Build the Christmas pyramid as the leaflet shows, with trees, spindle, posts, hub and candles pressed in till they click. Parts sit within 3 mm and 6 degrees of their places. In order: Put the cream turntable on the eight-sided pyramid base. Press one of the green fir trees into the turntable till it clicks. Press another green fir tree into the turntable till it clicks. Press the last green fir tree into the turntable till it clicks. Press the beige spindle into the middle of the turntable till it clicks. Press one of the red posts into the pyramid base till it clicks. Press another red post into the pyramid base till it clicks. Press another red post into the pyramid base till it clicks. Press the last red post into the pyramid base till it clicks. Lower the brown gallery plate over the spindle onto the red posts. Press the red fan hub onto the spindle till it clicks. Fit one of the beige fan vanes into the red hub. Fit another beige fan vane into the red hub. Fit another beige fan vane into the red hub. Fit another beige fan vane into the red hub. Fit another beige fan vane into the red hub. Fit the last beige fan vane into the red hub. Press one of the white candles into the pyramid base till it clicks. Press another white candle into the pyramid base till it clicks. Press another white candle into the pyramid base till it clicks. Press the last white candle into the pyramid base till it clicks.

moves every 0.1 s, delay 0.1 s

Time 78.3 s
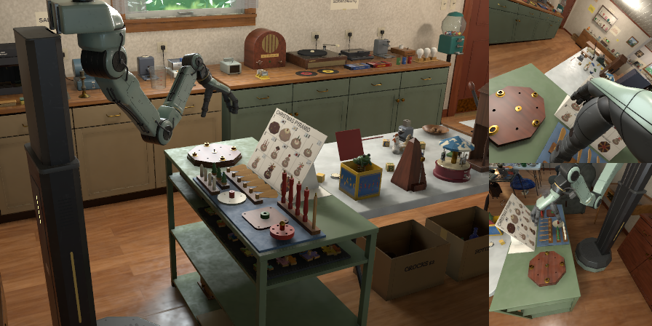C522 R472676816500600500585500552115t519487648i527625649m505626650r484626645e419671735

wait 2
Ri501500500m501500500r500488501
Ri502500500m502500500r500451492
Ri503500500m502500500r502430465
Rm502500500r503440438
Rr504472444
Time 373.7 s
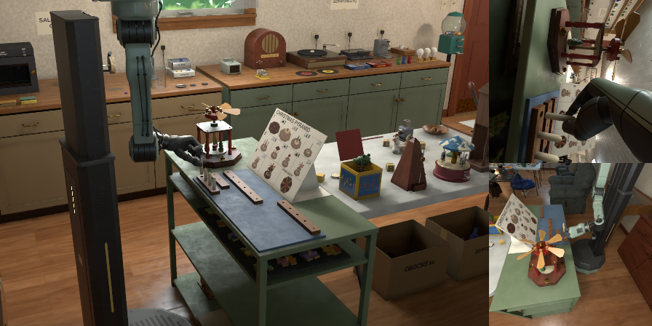C522 R456722784578552465548487587000t519542648i522569650m508553578r487549570e415673694

R502495502500499500500m500501499r500502499
R505489506500496500500
R509480513500492501500
R514472519499489501500
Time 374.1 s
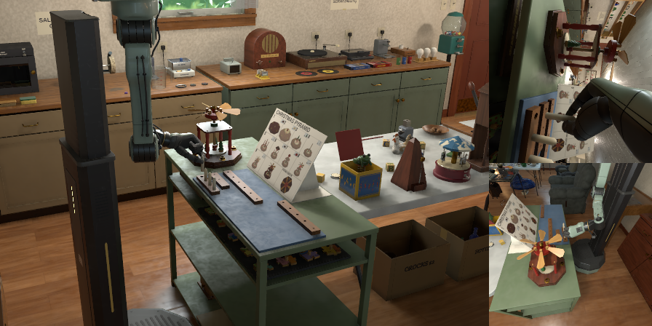C522 R457719786579553468544488589000t520542648i522569650m508554576r487552568e415673693

R516466522499485501500
R517465523500482502500
R515467523500482502500
R513471521500482501500
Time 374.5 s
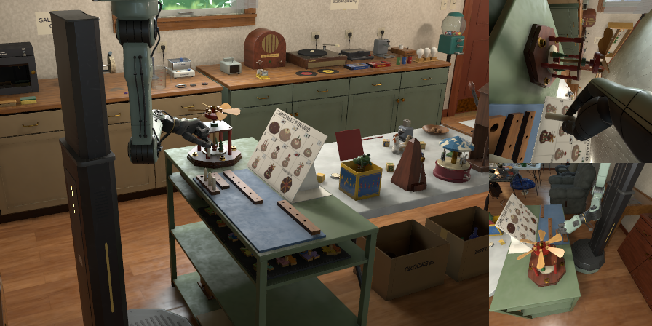C522 R463706796582554484526490596000t519542648i522569650m508554576r487552568e415673689

R511475519500481501500
R510479518500481501500
R508483516500481500500
R507487514500482500500
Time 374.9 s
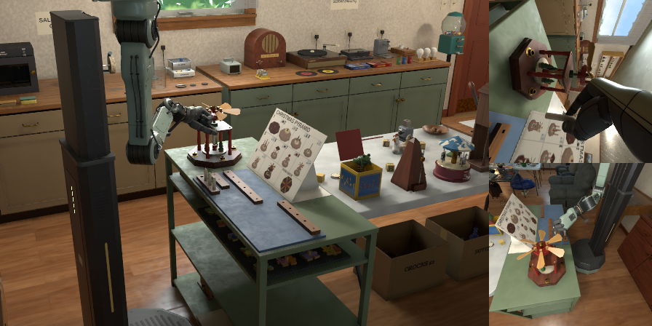C522 R469694807582556508496491600000t519542648i522569650m508554576r487552568e414673687

R506492512500482501500
R504496511501483501500
R503499509501484500500
R503502508501485500500
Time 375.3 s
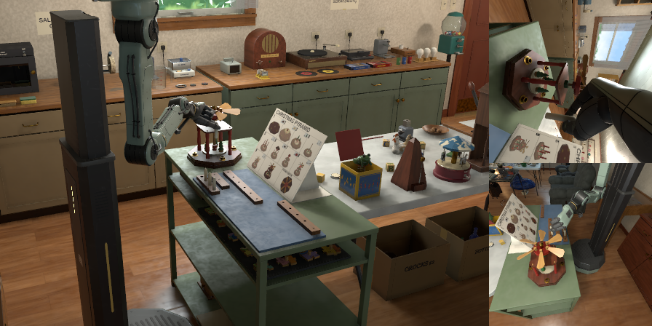C522 R470691813577557529470491595000t519542648i522569650m508554576r487552568e414673687

R503504508501486500500
R503506507501486500500
R503508506500486500500
R503511506500485500500
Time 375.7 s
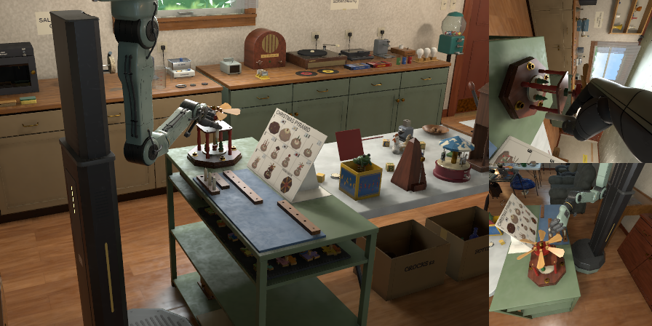C522 R471693817569556546451490586000t519542648i522569650m508554576r487552568e413673688

R502514506501484501500
R503516506501484501500
R504518507501483500500
R505522508502482500500
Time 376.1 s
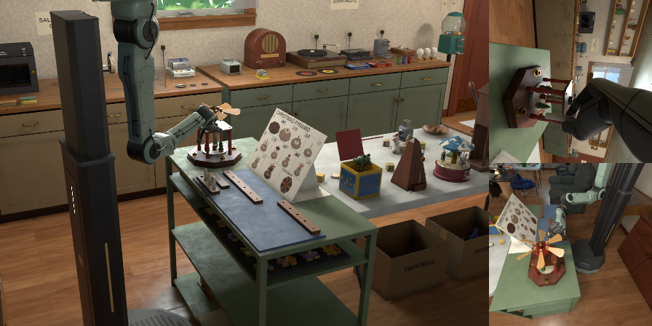C522 R472699820556556561432490572000t519542648i522569650m508554576r487552568e415673693

R506524508502482500500
R507525508502482500500
R508526508501482501500
R508524508501484501500
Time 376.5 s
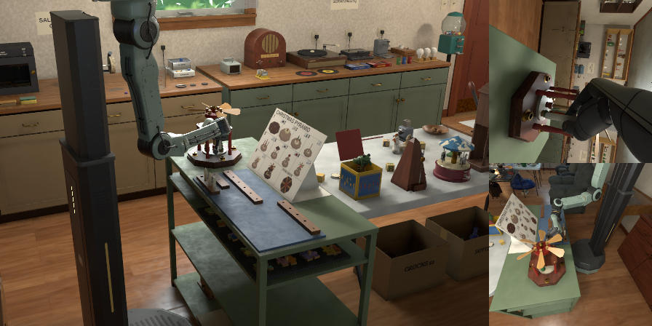C522 R474710824537553576415488551000t519542648i522569650m508554576r487552568e423672701

R507519508501488500500t502511497
R505514507500493500500
R503509507500497500500
R502505507
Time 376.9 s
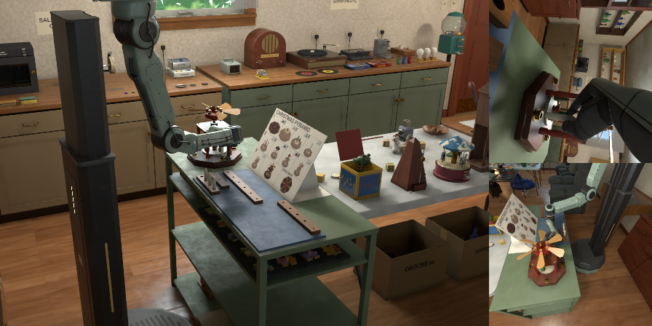C522 R476718828525552582408486536000t520542648i522569650m508554576r487552568e433669711

R501502504499500500500
hold
R500500500
hold
hold
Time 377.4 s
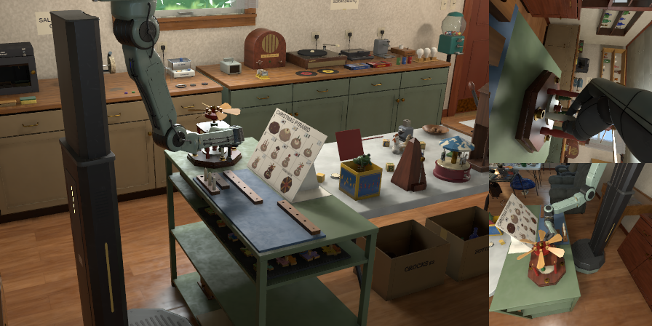C522 R476718829524552582408487536000t520542648i522569650m508554576r487552568e435669713

hold
R500502501
R500504501
hold
R500501500
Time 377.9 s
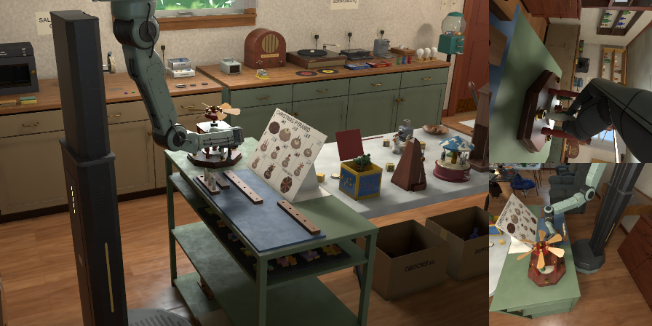C522 R476720830524553582408487536000t520542648i522569650m508554576r487552568e435668714

R500501500
R500502500
R500502500
R500502500
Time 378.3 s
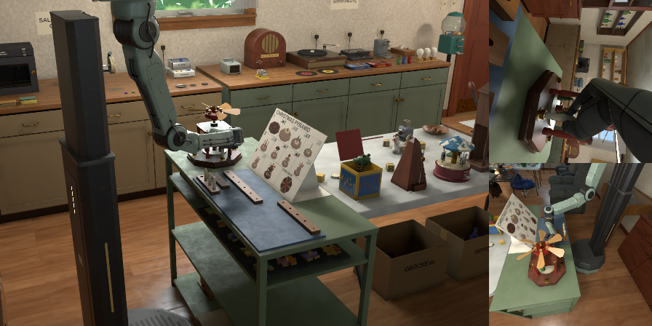C522 R476720830524552582408487536000t520542648i522569650m508554576r487552568e435668714

R500502500
R500502500
R500503500
R500503500
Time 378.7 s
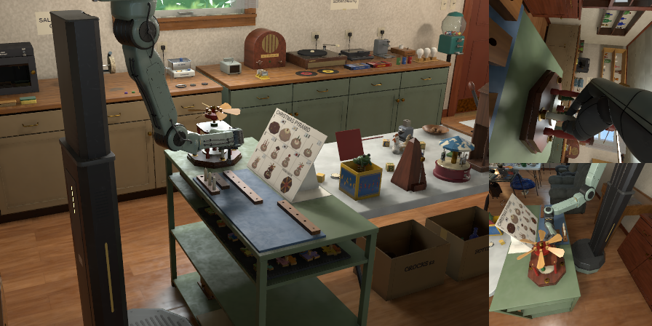C522 R476721830524552582408487536000t520542648i522569650m508554576r487552568e436668714

R500504500
R500505499
R500505499
hold
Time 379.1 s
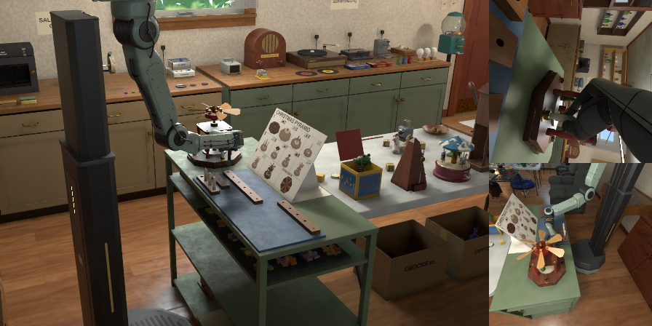C522 R476723830524552582408487536000t520542648i522569650m508554576r487552568e436668714

hold
hold
R500501500t503517494i503484494
R500503500t503522492i503479491
R500505501
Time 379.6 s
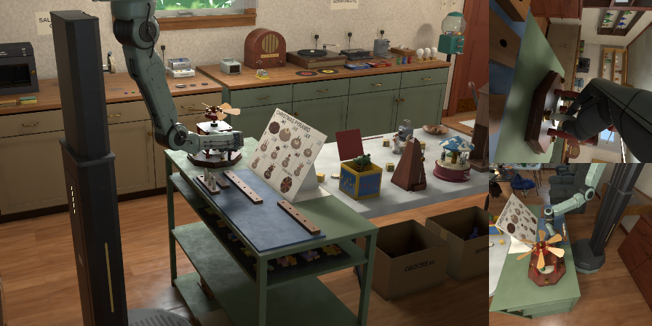C522 R476724830524552582408487536000t520543648i522569650m508554576r487552568e436668715

R500507501
R500509500i504479492
R499510499t505521493
R499511500
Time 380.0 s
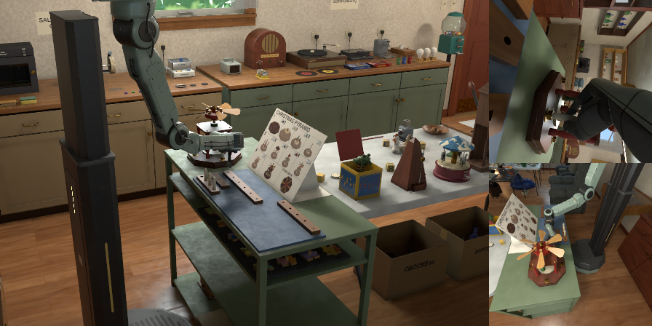C522 R477725830525552582408487536000t518548647i522565649m508554576r487552568e437668716

R499511499
R498511497
R497510496
Rt508514495i502482493
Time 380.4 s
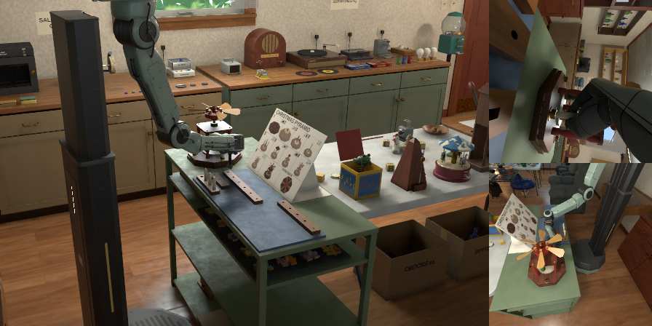C522 R477727831525552582408487536000t517551646i523565649m508554576r487552568e438667717

R497508496
hold
Rt509515494i503482492
hold
hold
Rt510515495
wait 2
R498501498
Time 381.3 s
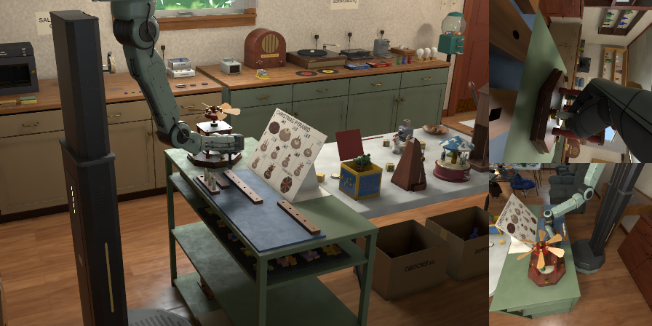C522 R477727831525552582408487536000t517550646i522564649m508554576r487552568e438667717

R499497499t508512496i502487495
R500497499t502504499i501496499
R499498499t498500499i500501500
Rt498499500i500501500m500500501r500500501
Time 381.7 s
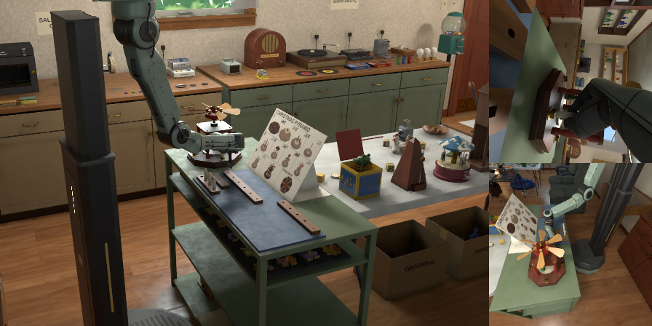C522 R477726832524553581408487536000t519549647i522564649m508554576r487552568e438667717

Rt500494501i499506501m500501504r500498505
Rt501493501i499507501m500501504r500498505
Rt502489501i499510500m500498507r500498507
Rt501491501i499508500m500499505r500499506
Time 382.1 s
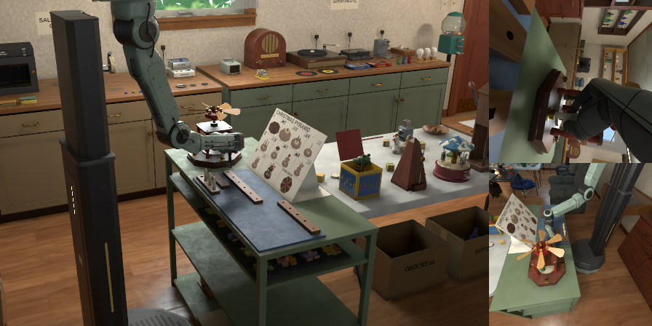C522 R477726831524552582408487536001t518543648i522571650m508555580r487550572e438667717

Rr500499505
Rm500498505r500499504
R500500499m500498505
R499499495t501499500m500499504
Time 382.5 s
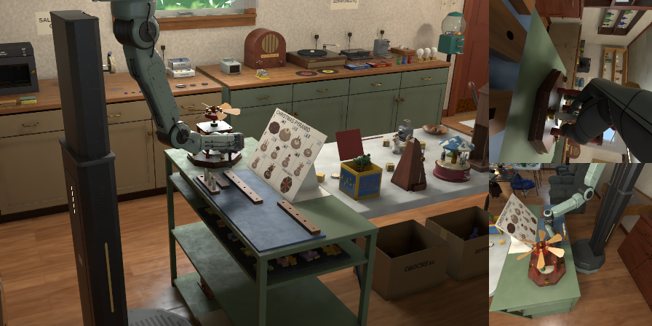C522 R477726831524552582408487536010t519536649i521577650m508552586r487548579e438667717

R497497489t501499500i500501500m500501502
R494495481500499500500
R492493476499499500500t500499500
R492492478497500498500
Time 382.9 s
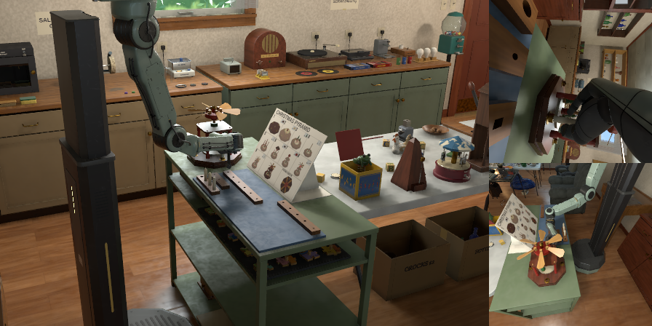C522 R475725825524553582407487535011t520535649i521578650m508553589r487548579e435669713

R494492485496501497500
R497495495499501499500
R500499504503501502500
R503502509504500503500
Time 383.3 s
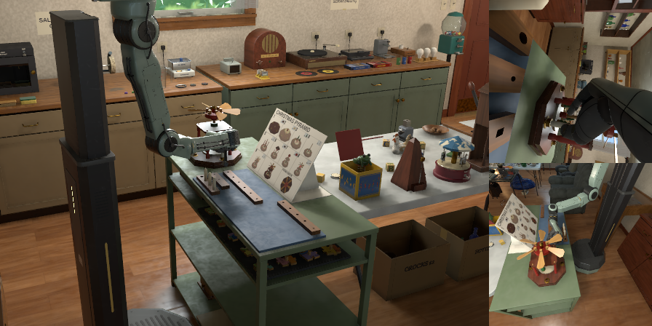C522 R473722820526554580408490537012t520534649i521578650m508553589r487548579e429671706

R504502510
R503501506
hold
hold
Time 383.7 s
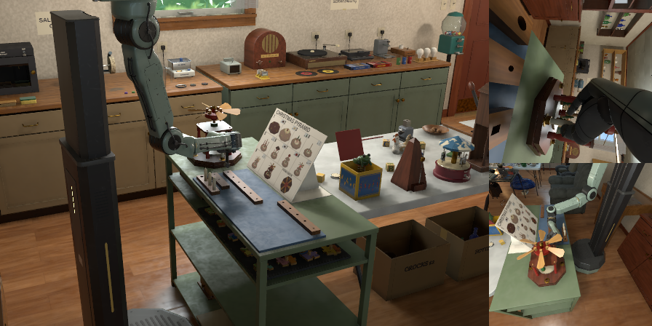C522 R475723823524553581408487536012t520534649i521578650m508553589r487548579e432670709

hold
hold
R501501504
R501502508
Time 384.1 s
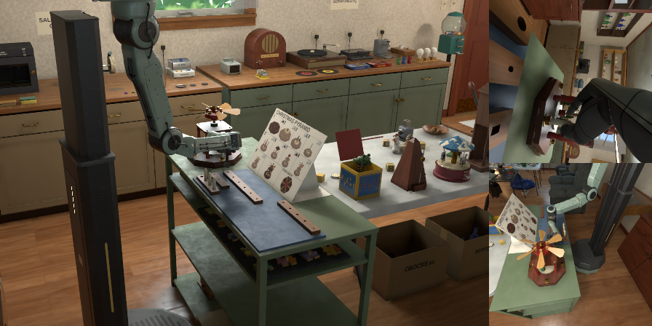C522 R474723823524553581408487536012t520534649i521578650m508553589r487548579e432670709

R502502511500499499500
R503502512
R504502511500500500500
R503502508
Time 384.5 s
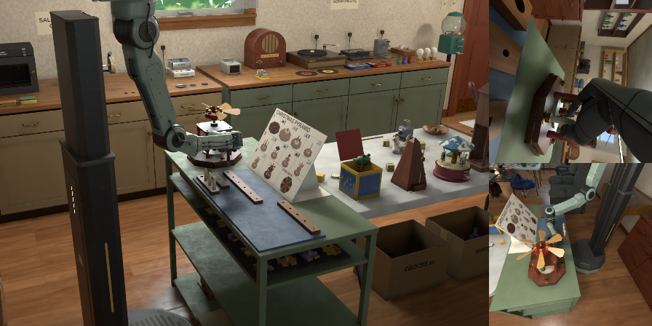C522 R475723828524552582407487536012t520534649i521578650m508553589r487548579e435669713

hold
R500500501
R500500500t500502500
Rt500505500i500496500
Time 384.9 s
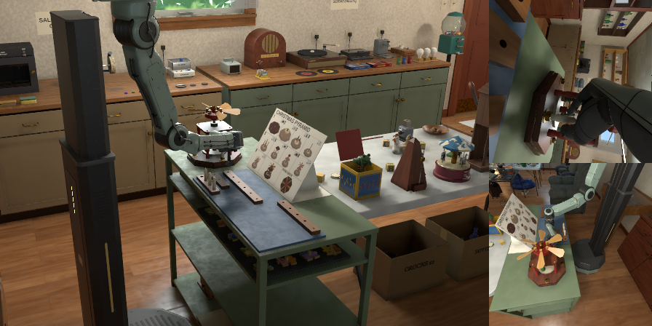C522 R476724830524552582407487536012t520534649i521578650m508553589r487548579e436668715

hold
Rt500504500i500496500
Rt500504500i500496500
Rt500504500i500496500
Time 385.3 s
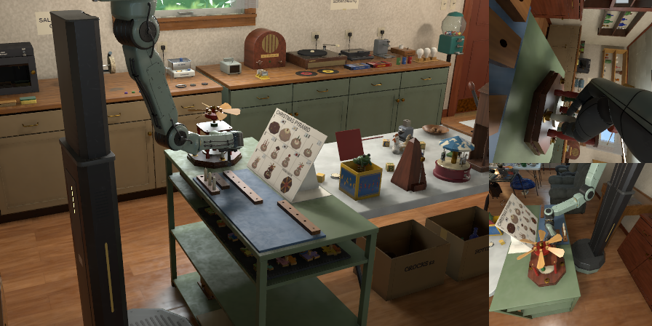C522 R476724830524552582407487536005t520539649i521575650m508553589r487548579e436668715

Rt500504500i501496500
Rt500504500i501496500
Rt500502499i500498499
Rt500505498i500494498m500500498r500500498
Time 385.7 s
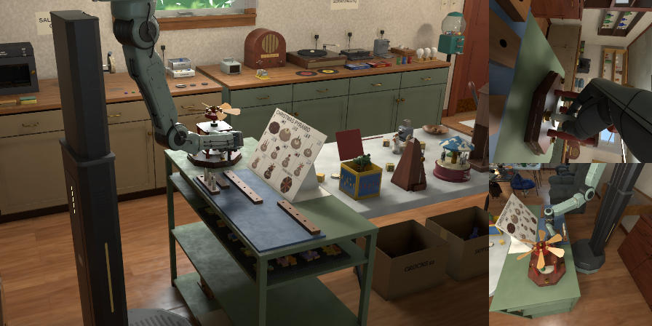C522 R476724830524552582407487536001t520542649i522571651m508553589r487548579e436668715

Rt501509497i501491497m500499496r500500496
hold
Rt501510497i502491497m500500496r500500496
Rm500500496r500500497
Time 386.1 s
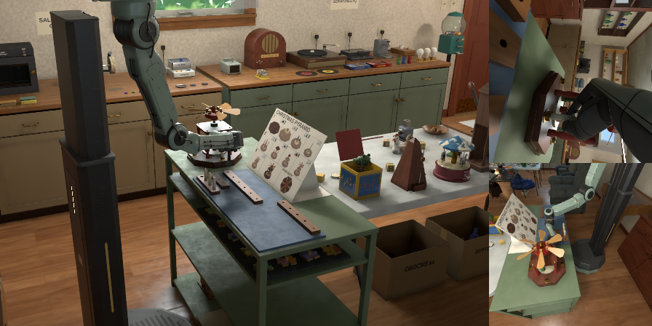C522 R476724830524552582407487536000t520543648i521570650m508552586r487548576e436668715

Rm500500496r500500497
Rt501510497i501491497m500500496r500501497
Rm500500496r500501497
Ri501490497m500500496r500501497
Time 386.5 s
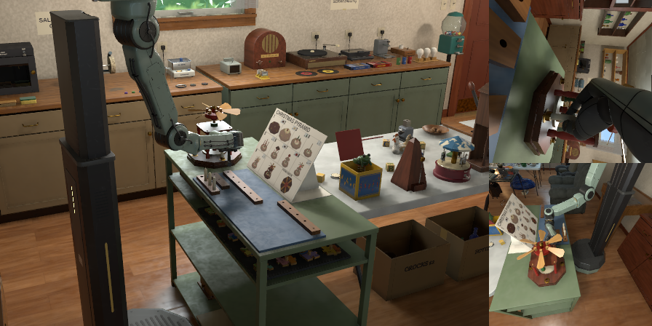C522 R476724830524552582407487536000t520543648i522570650m508552581r487549572e436668715

Rm500500497r500501497
Rt502513496i502488496m500501498
R500502500t502520493i503481493r500502499
R500504500t503521492i504480492m500501499r499502499
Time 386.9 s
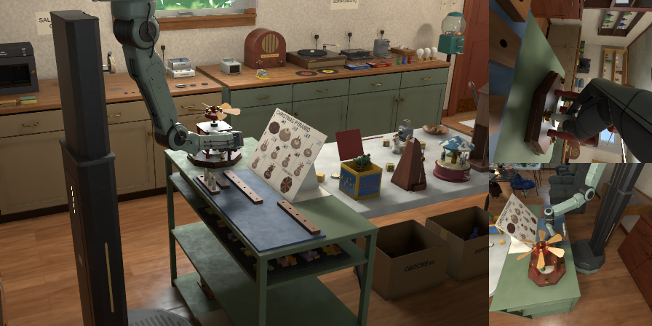C522 R476724830524552582407487536000t520544648i522570650m508553577r487550568e436668715

R500506500i504479492m500501499
R500507500
R500509500
R500511500
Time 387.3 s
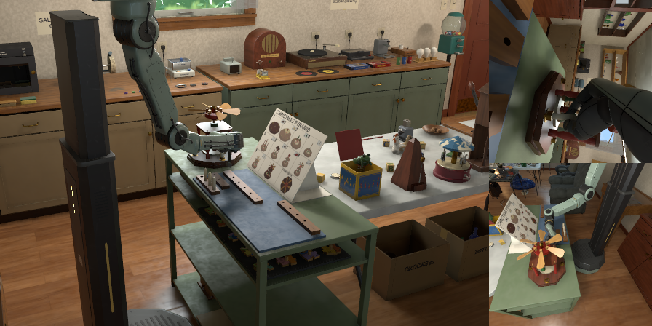C522 R476725830524552582407487536000t518546647i523570650m508554576r486552568e437668715

R499511500
R498511498
R498510497t508515495
R497510497
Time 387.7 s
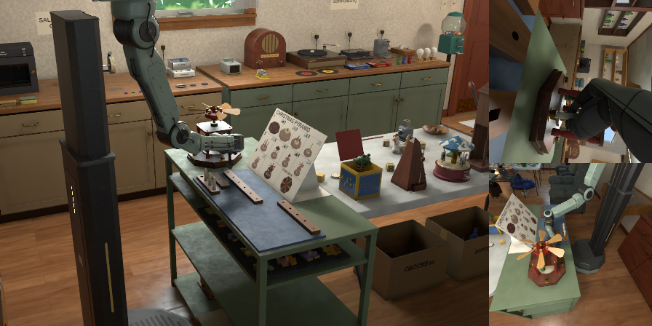C522 R477727831524552582408487536000t516550646i523566649m508554576r486552568e438667717

R497510497
Rt510514495
hold
hold
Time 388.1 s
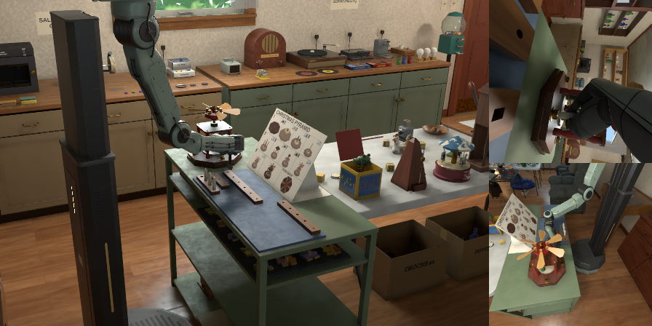C522 R477728832525552582408487536000t516551646i523565648m508554576r486552568e439667717

hold
Rt511514495
hold
hold
R496507495
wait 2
R498502498t512515495
R499497500t509511496i501488495
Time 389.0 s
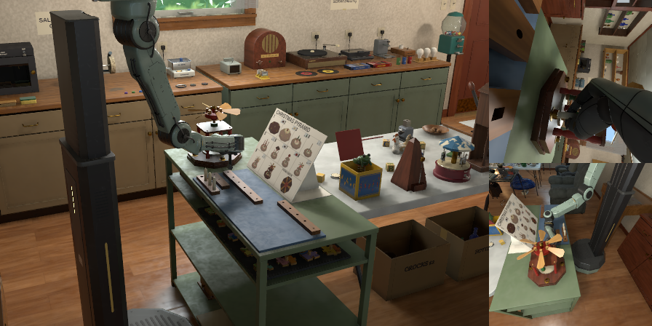C522 R477728832525552582407487536000t517550646i523565648m508554576r486552568e439667717

R499497500t502504499i500496499
Rt497500499i500501500
Rt498496501i500504501m500500502r500499503
Rt500490501i499509501m500501505r500499506
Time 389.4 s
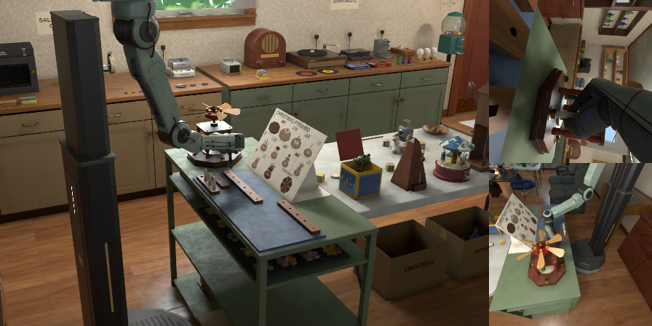C522 R477727832524553582407487536000t518549646i523565649m508554576r486552568e439667717

Rt502486502i498513501m500500506r500499506
Rt502488502i498509501m500498509r500499506
Rt501494501m500497506r501499505
R500500499m500499504r501498505
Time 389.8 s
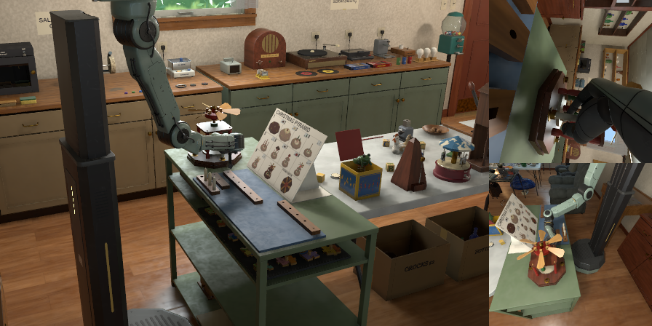C522 R477727832524552582407487536009t519536648i521577650m508554583r486550574e438667717

R498499495m499500503
R496497489t500499500i500501500r500499502
R494494480m500500502
R492493474501501499500
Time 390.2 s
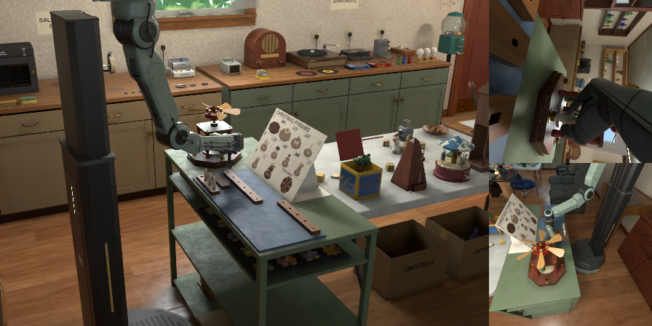C522 R476726829524553582407487536011t519535648i521578650m508552588r487548579e437668715

R492492477499503497500m500500501
R493491485498504496500
R497494496499501499500
R501498505501497503500
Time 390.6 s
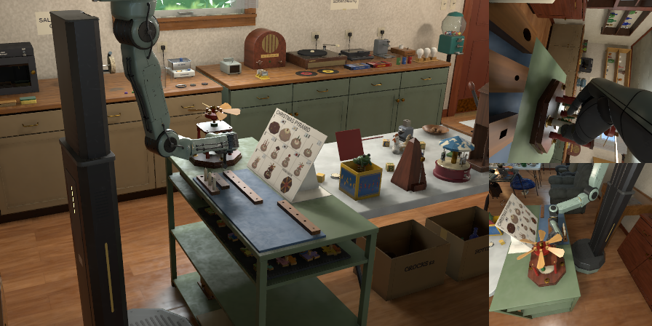C522 R473723820529553580408491539012t519534649i521579650m508552589r487548580e428671705

R505500510501497504500
R505501510501498502500
R502501506
hold
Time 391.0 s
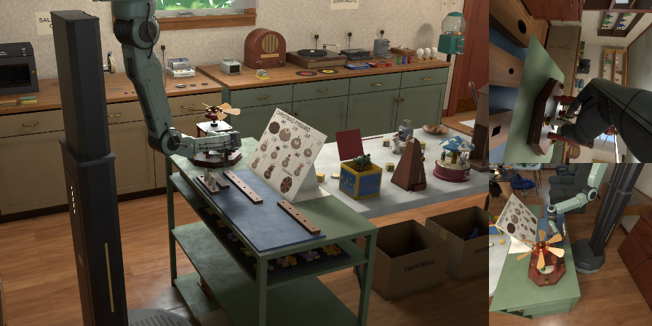C522 R474722822525553581408487536012t519534649i521579650m508552590r487548580e432670709

hold
hold
hold
R501500504
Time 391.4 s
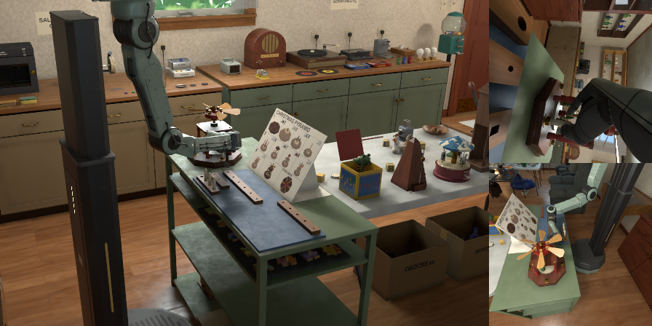C522 R474722823524553582407487536012t519534649i521579650m508552590r487548580e432670709

R502501507
R503502510
R504503512
R504502511
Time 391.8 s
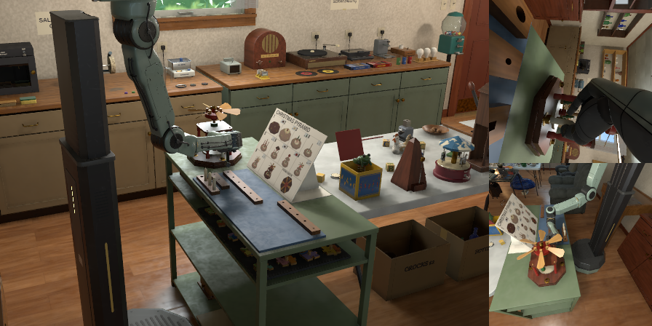C522 R475723826524553582407487536012t519534649i521579650m508552590r487548580e434669712

R503502508500501501500
R501501504
hold
hold
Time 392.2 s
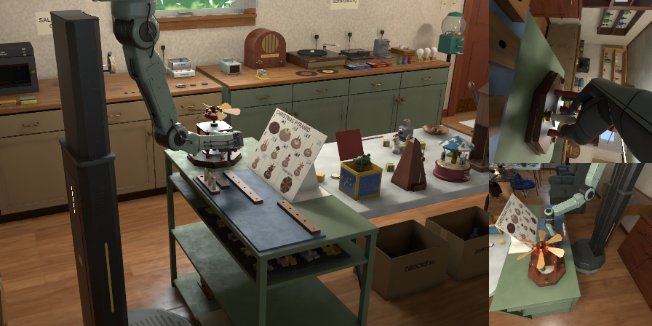C522 R476724830524553581408486536012t519534649i521579650m508552590r487548580e436668715

Rt500503500i500497500
Rt500505500i500495500
Ri500495500
Rt500504500i500495500
